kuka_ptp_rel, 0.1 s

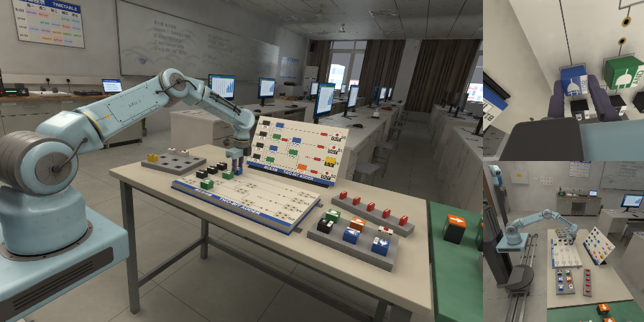R joints -8 65 -31 59 11 74 48, 732 -55 53, 0 0 -100, -100 0 0, 33. Torso joints 507. Base. Camera -128 -613 415, 80 51 -31, 56 -83 7

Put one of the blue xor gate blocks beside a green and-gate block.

PTP_REL {A1 0.04, A2 0.09, A3 0.01, A4 -0.15, A5 -0.03, A6 0.09, A7 0.00}
GRIP(45.8)
